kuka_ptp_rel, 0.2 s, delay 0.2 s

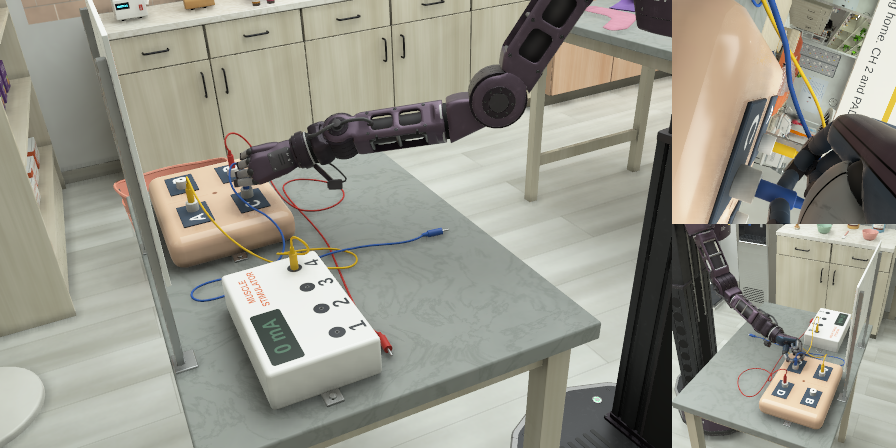R joints 23 10 34 58 -133 13 56, 584 -472 95, 43 -81 -41, 90 42 12, 1, tips 14 29 90, 16 47 92, 6 38 53, -9 37 46, -18 36 42. Torso joints 786. Base. Camera 879 560 582, -36 -79 -49, -89 46 -9

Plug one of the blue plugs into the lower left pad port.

PTP_REL {A1 -0.10, A2 0.42, A3 -0.81, A4 -0.68, A5 1.09, A6 -0.70, A7 -0.30}
GRIP(0.0)
SET_thumb({thumb_x -3.0, thumb_y -8.6, thumb_z 5.3})
SET_index({index_x -2.2, index_y 8.4, index_z 5.3})
